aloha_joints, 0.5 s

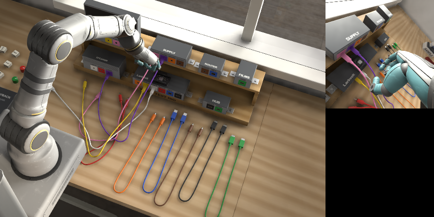R joints 14 26 0 101 -34 46 99, 497 -160 955, 9 20 -98, 5 -98 -20, 11, tips 14 23 90, 14 57 92, 5 36 62. Torso joints 579. Base. Camera -401 -547 2160, 53 19 -83, 39 -92 4
[0.237, 0.459, 0.008, 1.766, -0.588, 0.794, 1.728, 0.14, 0.014, 0.023, 0.090, 0.014, 0.057, 0.092, 0.005, 0.036, 0.062, 0.579, 0.000, 0.000, 0.000]

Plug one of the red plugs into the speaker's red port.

[0.118, 0.456, -0.059, 2.134, -0.903, 0.466, 2.044, 0.14, 0.014, 0.022, 0.090, 0.014, 0.057, 0.092, 0.005, 0.036, 0.062, 0.580, 0.000, 0.000, 0.000]
